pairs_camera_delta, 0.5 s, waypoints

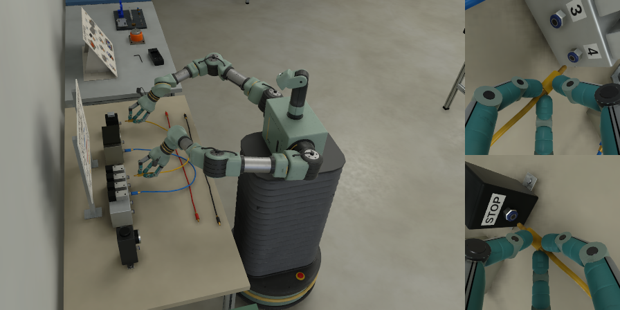R -495 -182 2152, -66 65 36, 70 37 61, 12, tips 0 -20 147, 9 3 145, -11 4 146. L -385 79 1876, -66 66 35, -70 -37 -62, 11, tips 0 20 146, 9 -4 144, -10 -3 144. Base. Camera 1400, 6 -74 -67

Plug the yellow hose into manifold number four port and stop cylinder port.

R: position x=-3 y=+6 z=+1 rotation rx=-0.1 ry=-0.4 rz=+0.0 grip=-12 index index_x=-7 index_y=-1 index_z=-4 middle middle_x=+7 middle_y=+0 middle_z=-3 | L: position x=-4 y=+4 z=+5 rotation rx=+0.1 ry=+0.1 rz=+0.6 grip=-11 index index_x=-9 index_y=+2 index_z=-4 middle middle_x=+9 middle_y=+0 middle_z=-4 | base forward=+0 left=+0 turn_left=+0.0
